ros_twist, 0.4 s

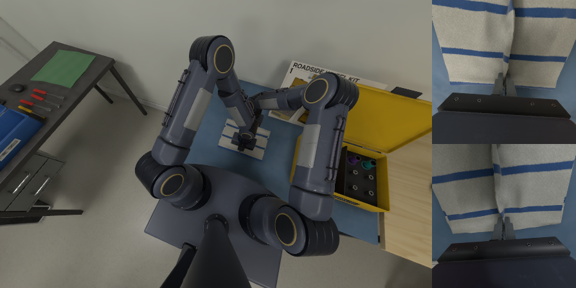R 498 2 15, 0 0 -100, 1 100 0, 4. L 356 2 16, 0 0 -100, -1 -100 0, 4. Base. Head 21 67. Camera 28 21 786, 37 14 -92, 35 -94 0

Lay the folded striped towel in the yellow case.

right_twist: {linear: {x: -0.001, y: -0.002, z: 0.023}, angular: {x: 0.00, y: 0.00, z: 0.00}}
right_gripper: {position: 0.002}
left_twist: {linear: {x: -0.003, y: -0.001, z: 0.022}, angular: {x: 0.00, y: 0.00, z: 0.00}}
left_gripper: {position: 0.002}
cmd_vel: {linear: {x: 0.000, y: 0.000}, angular: {z: 0.000}}
head: {pan: 0.00, tilt: 0.00}
